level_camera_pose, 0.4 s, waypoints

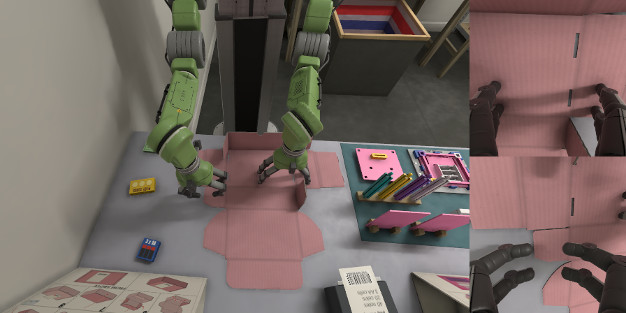R -87 617 285, 20 98 0, 98 -20 -2, 36, tips 19 -26 131, 18 26 131, -18 26 131, -18 -26 131. L 147 647 347, 0 100 0, 100 0 -2, 126, tips 18 74 147, 18 -74 147, -18 -74 146, -18 74 147. Base. Camera 661, -1 84 55, 100 1 0
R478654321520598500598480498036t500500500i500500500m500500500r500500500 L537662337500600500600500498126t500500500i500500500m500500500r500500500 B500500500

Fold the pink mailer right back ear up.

R478657321518598499598482497036t500500501i500500499 L537665337499600500600501498118t499491503i500505502m500503501r500496501
